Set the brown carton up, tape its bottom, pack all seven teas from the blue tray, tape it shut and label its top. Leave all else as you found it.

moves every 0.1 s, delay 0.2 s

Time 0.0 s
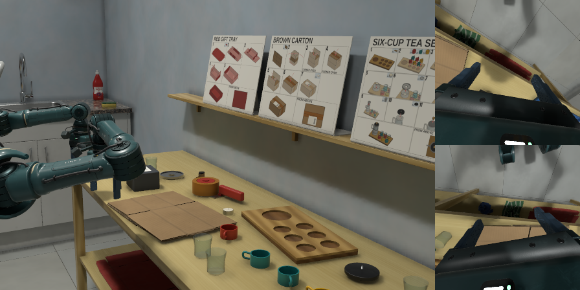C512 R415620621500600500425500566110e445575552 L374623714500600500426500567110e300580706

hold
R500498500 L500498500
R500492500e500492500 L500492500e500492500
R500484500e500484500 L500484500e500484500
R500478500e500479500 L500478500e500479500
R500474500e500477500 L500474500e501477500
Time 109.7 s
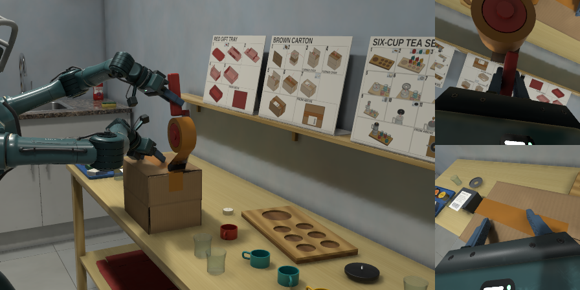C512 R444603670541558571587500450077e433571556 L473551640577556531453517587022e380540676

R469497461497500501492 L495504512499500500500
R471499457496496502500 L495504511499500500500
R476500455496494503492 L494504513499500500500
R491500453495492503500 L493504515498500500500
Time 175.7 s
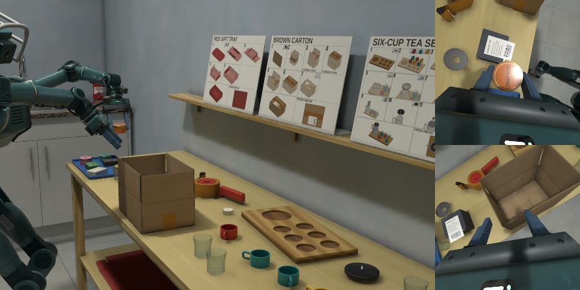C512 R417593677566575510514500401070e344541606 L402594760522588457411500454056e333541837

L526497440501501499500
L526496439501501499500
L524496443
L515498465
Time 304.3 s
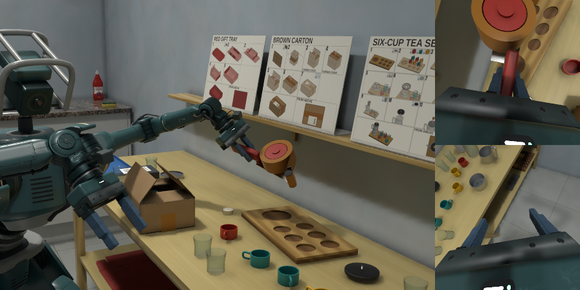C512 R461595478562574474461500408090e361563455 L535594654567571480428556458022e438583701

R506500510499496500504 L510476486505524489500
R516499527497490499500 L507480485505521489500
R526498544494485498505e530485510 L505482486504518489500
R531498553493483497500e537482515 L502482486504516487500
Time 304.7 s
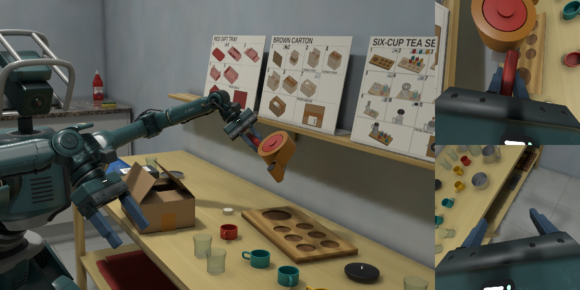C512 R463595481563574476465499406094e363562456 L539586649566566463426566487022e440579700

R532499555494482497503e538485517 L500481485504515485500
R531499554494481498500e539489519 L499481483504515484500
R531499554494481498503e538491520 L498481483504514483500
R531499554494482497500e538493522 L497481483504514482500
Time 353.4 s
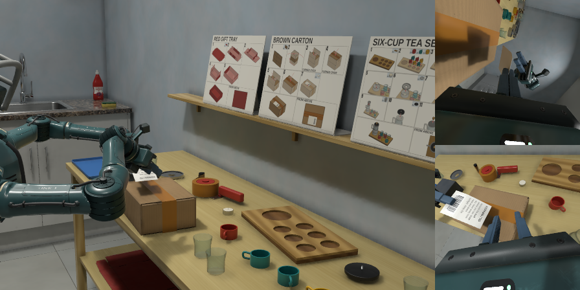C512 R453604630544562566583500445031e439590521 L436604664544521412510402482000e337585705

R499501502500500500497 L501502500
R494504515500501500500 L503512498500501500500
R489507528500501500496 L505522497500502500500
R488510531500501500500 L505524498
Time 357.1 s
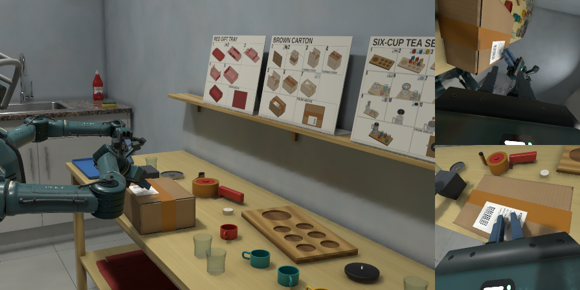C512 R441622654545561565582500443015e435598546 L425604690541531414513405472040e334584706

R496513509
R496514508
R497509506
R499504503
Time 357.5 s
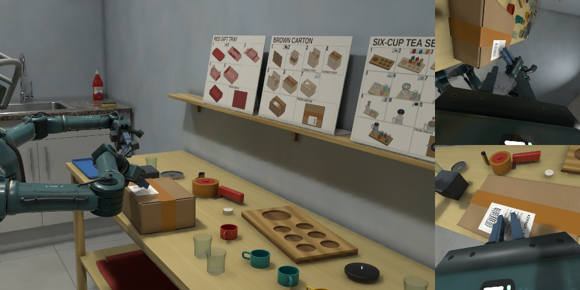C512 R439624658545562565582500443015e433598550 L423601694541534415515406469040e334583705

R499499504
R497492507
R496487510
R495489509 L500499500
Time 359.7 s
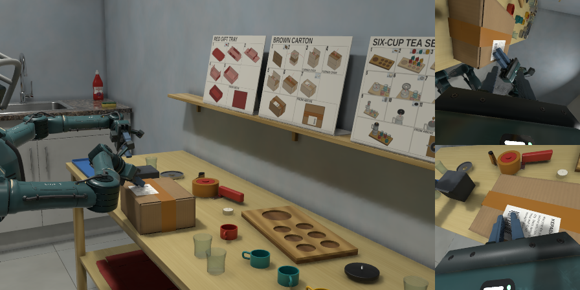C512 R434625668545561566582500443015e428599559 L423601694541534415515406469040e335583705

R498462474e512477480 L490496497502500501500
R492469465500500500531 L480493494505500502516
R489475460 L475492493505500503500
R488476458499500500529 L474491493505500503512
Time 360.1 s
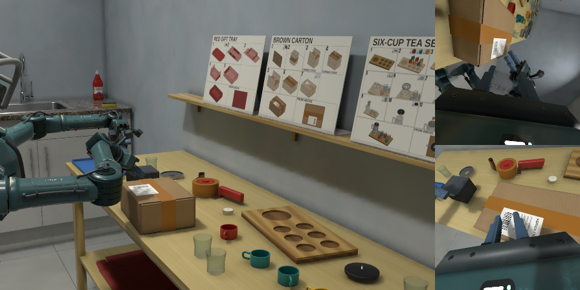C512 R434614660545561565582500443030e431593554 L421600693540536416516407467054e333582706

R488477458 L475491493505500502500
R488477457500500500528 L475491493505500502511
R488477457500500501500 L475491494505501503500
R488479460 L476492494505501503500
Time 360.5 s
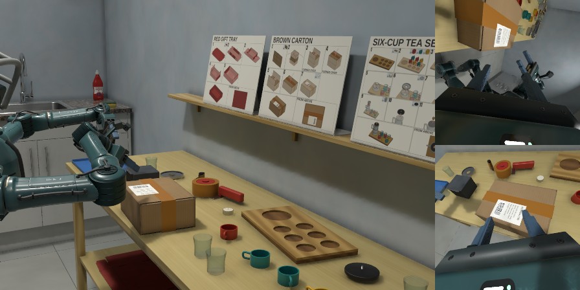C512 R429603642545561565583500444066e436588542 L410596690539544419519410460075e320582706

R492487475 L485495496
L495498499501500500500
hold
hold
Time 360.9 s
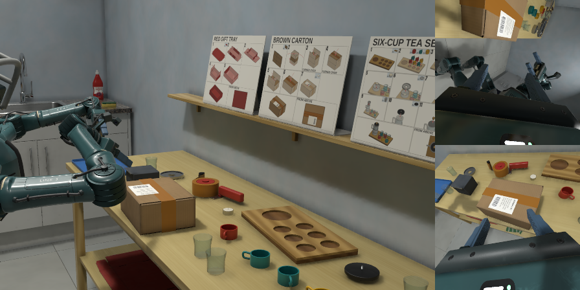C512 R425596629544561565583500444080e438585531 L402593688537550422521413455080e313583706

hold
hold
L500501500
hold
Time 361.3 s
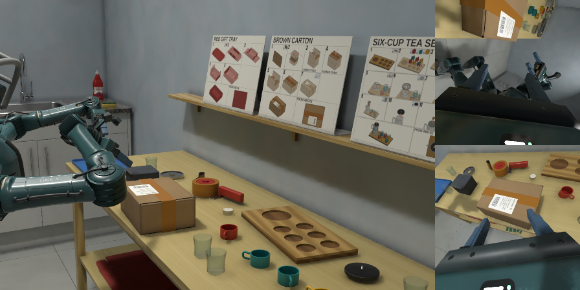C512 R426596629544562565583500444080e438585531 L402593688537550422521413455080e312583706

hold
hold
hold
hold
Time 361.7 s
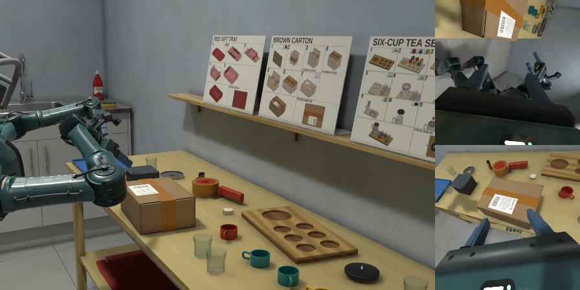C512 R426596629544562565583500444080e438585531 L402593688537550422521413455080e312583706

done
